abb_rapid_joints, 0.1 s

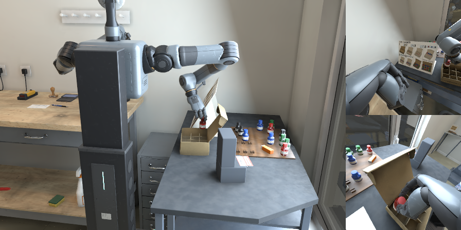R joints 20 98 -49 125 -108 89 25, 294 -394 144, 30 -19 -93, -90 -38 -21, 8, tips 17 29 123, 25 62 125, 6 45 63, -14 43 56. L joints 52 47 -34 136 74 -86 54, 420 -18 396, -26 -19 -95, -78 62 9, 0, tips 24 -44 80, 23 -47 124, 6 -44 75, -13 -40 67. Torso joints 772. Base. Camera -1327 -502 723, 93 16 -33, 17 -99 0
T_ROB_R: MoveAbsJ [19.6,97.8,-49.5,124.9,-107.6,88.8,24.9], vmax, fine, tool0;
T_ROB_R: g_MoveTo 8.1;
T_ROB_R: Set_thumb [16.9,28.8,123.4];
T_ROB_R: Set_index [24.8,61.9,124.8];
T_ROB_R: Set_middle [5.6,45.1,63.2];
T_ROB_R: Set_ring [-13.6,43.1,56.1];
T_ROB_L: MoveAbsJ [52.1,47.2,-34.0,136.3,74.0,-86.0,54.4], vmax, fine, tool0;
T_ROB_L: g_MoveTo 0.0;
T_ROB_L: Set_thumb [23.8,-44.3,80.3];
T_ROB_L: Set_index [23.5,-47.3,123.8];
T_ROB_L: Set_middle [5.6,-43.7,75.1];
T_ROB_L: Set_ring [-13.1,-40.1,66.9];
Set_torso [771.7];
Set_base [0.0,0.0,0.0];

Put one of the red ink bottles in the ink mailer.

T_ROB_R: MoveAbsJ [18.9,94.9,-50.8,122.2,-109.9,89.0,24.2], vmax, fine, tool0;
T_ROB_R: g_MoveTo 0.0;
T_ROB_R: Set_thumb [18.6,38.2,121.2];
T_ROB_R: Set_index [23.9,52.1,121.3];
T_ROB_R: Set_middle [5.6,45.1,63.1];
T_ROB_R: Set_ring [-13.5,43.2,56.0];
T_ROB_L: MoveAbsJ [52.1,47.2,-34.0,136.2,73.9,-86.0,54.4], vmax, fine, tool0;
T_ROB_L: Set_thumb [23.4,-44.1,80.8];
T_ROB_L: Set_index [23.4,-47.6,124.3];
T_ROB_L: Set_middle [5.6,-43.8,75.4];
T_ROB_L: Set_ring [-13.1,-40.0,66.8];
